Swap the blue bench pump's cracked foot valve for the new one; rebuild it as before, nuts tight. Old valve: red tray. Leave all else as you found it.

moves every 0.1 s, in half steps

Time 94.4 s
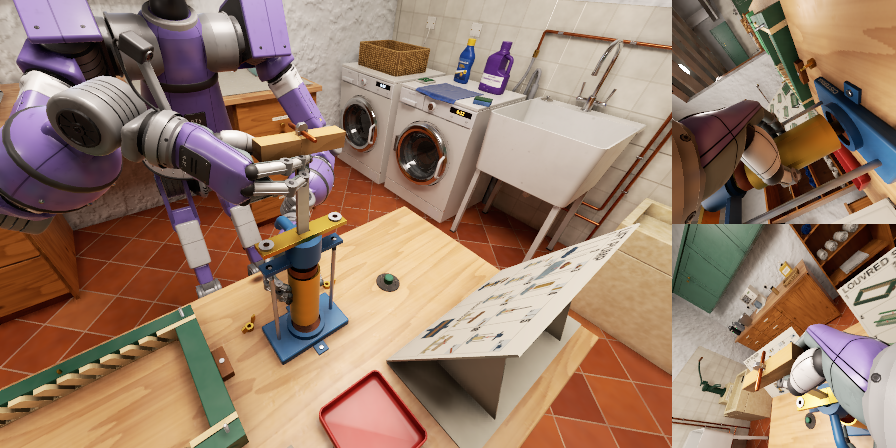C539 R490547338582522554549524416000t512539623i523551625m506555625r490543555e377574348 L489615341558512420581500559052t516488624i521421625m504421625r487420621e494600467

L503510495
hold
hold
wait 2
L496498502
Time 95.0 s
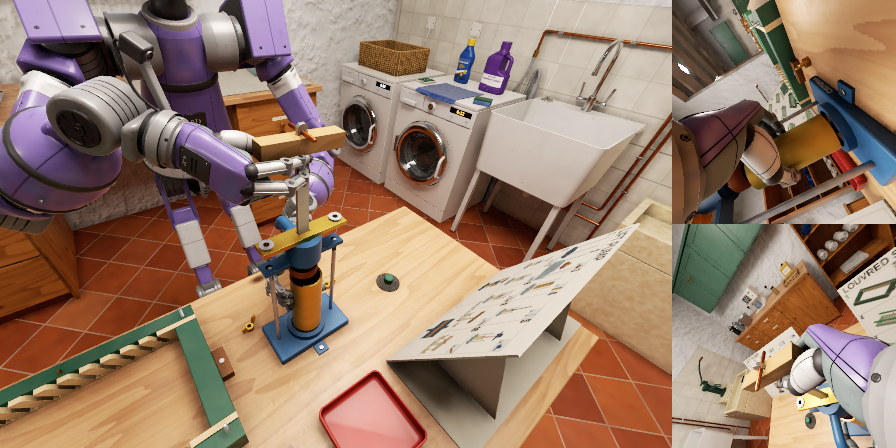C539 R489547338582522554549524416000t512539623i523551625m506555625r490543555e377574348 L490617340558512420581500559052t515488624i521421625m504421625r487420621e493600466

hold
L496496502
hold
hold
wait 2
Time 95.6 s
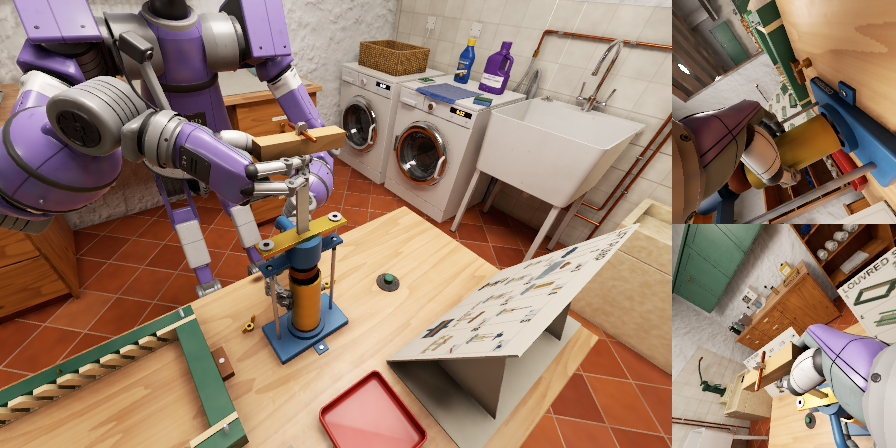C539 R489547338582522554549524416000t512539623i523551625m506555625r490543555e377574348 L489617340558512420581500559052t515488624i521421625m504421625r487420621e493600466

L499502502
L499508502
L499510502
L499508502
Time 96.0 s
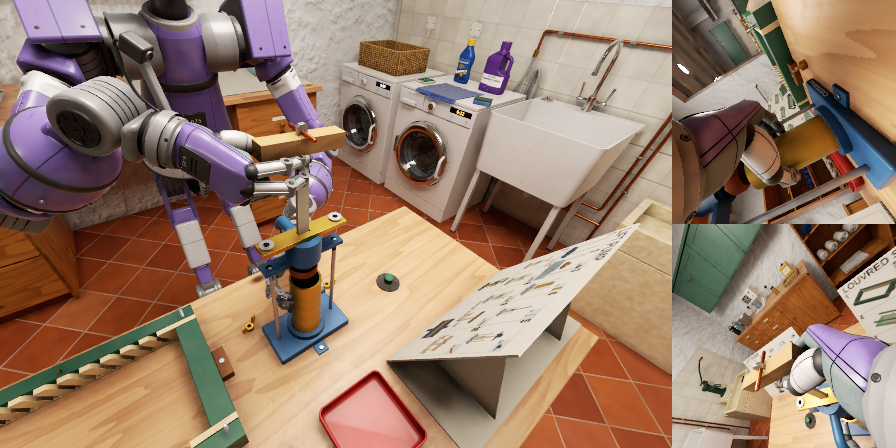C539 R489547338582522554549524416000t511539623i523551625m506555625r490543555e377574348 L490619340558512420581500559052t515488624i521421625m504421625r487420621e491601466

hold
L496500502
hold
hold
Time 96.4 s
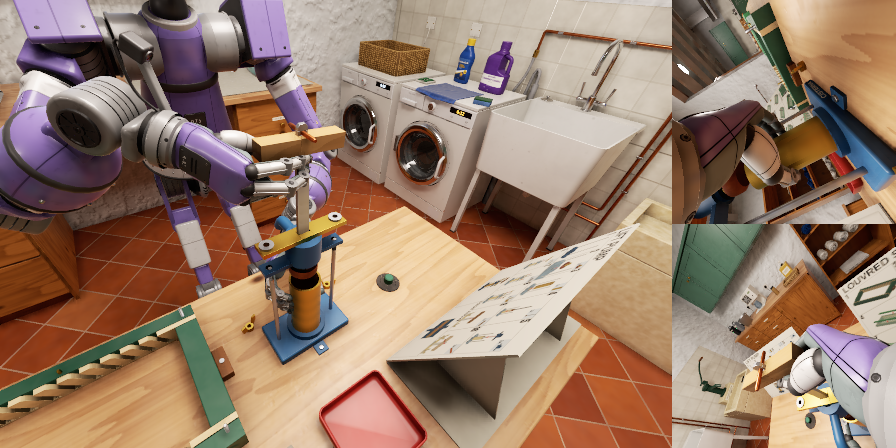C539 R489547338582522554549524416000t511539623i523551625m506555625r490543555e377574348 L489620340558512420581500559052t515488624i521421625m504421625r487420621e490602466

hold
hold
L499498502
L499500502
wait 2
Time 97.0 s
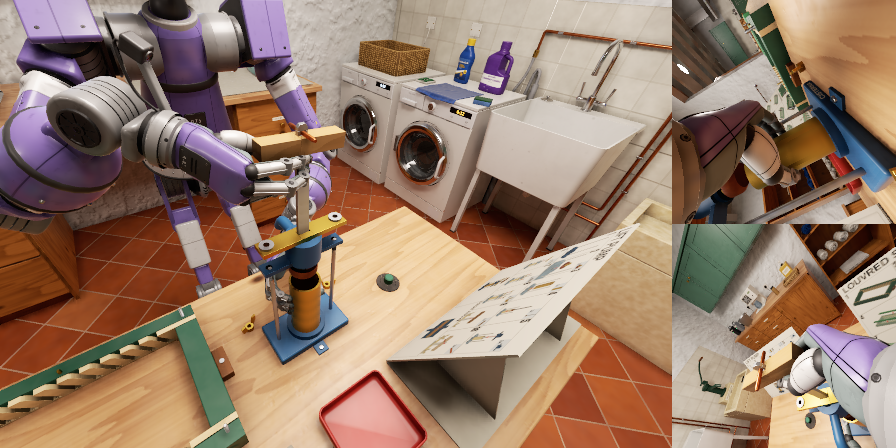C539 R489547338582522554549524416000t512539623i523551625m506555625r490543555e377574348 L489620340558512420581500559052t515488624i521421625m504421625r487420621e490602466

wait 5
Lt498489499i500506500m500503500r501501500
Lt500499500i500501500m500501500r500501500
Lt500501500i500499500m500499500r500499500
Lt499501500i500498500m500498500r499498500
Lt499501500i500498500m500498500r500497500
Lt500502500i500497500m500497500r500497500
